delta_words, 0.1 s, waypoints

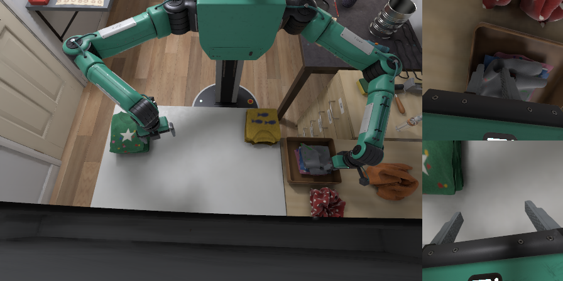R -226 789 332, -1 100 1, 96 1 27, 110. L 538 918 230, -10 99 1, -99 -10 -3, 30. Base. Camera 970, -1 93 37, 100 1 0

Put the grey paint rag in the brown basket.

R right 0 tipaway 0 L left 1 down 4 B500501500
